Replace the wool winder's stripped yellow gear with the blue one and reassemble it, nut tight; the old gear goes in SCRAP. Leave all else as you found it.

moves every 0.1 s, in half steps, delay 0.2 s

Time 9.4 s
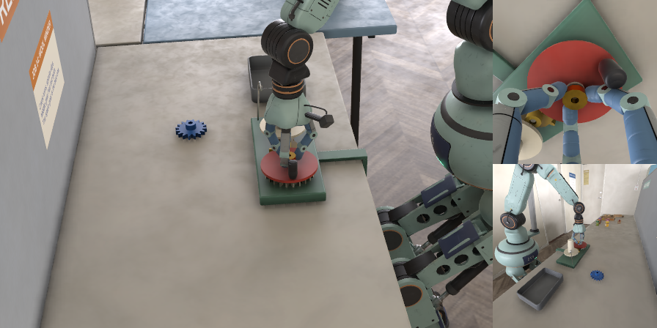C535 R510738587500600500410500457020t500482645i512514645m483503644e564614621

R501498498500402500500t500519490i484472483m529501485
R501498498500392500500i486471483m530503485
R501498498502394501500i485470483m530503485
R502500499502394501500
R506500500502390501500i479475482m526498486
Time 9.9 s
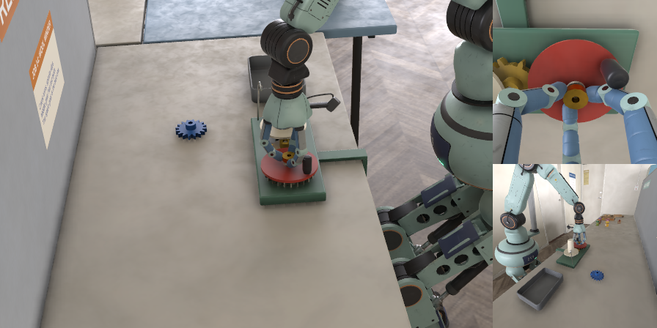C535 R510738587500600500456500410019t500482645i512514645m484502644e564614621

R508500502502392501500i476478482m524497487
R508500502502392501500i473482481m522495487
R507498504502394499500
R507498504502394499500i471484482
R506500506500394500500
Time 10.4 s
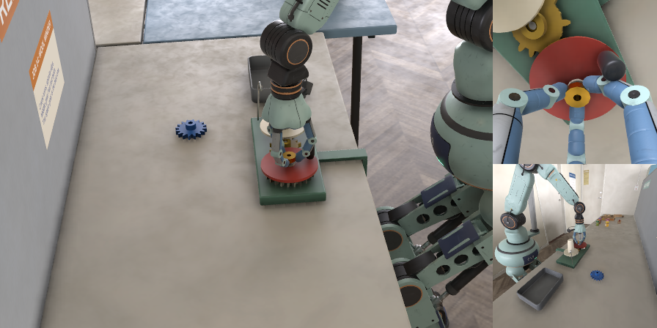C535 R510738586500600500560500420019t500483645i522506646m489509644e564614620

R504500507500392500500
R504500507502392501500
R502500507502400501500t500513493i478486487m517493490
R501500509500440500500t500504498i492495497m506498497
R500500508500486500500t500499500i501500500m500501500
